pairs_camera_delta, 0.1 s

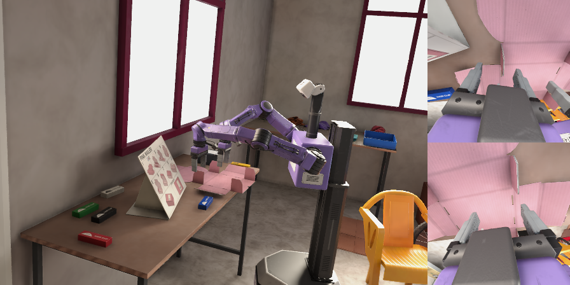R 53 118 2278, -11 97 21, 38 -15 91, 94. L -80 133 2114, -5 95 31, 55 -23 80, 70. Base. Camera 731, 9 -97 -23

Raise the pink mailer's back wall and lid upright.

R: position x=+11 y=+39 z=-39 rotation rx=+1.5 ry=+0.3 rz=-0.8 | L: position x=+0 y=-2 z=+3 rotation rx=-2.3 ry=+21.5 rz=+5.6 grip=+12 | base forward=+0 left=+0 turn_left=+0.0
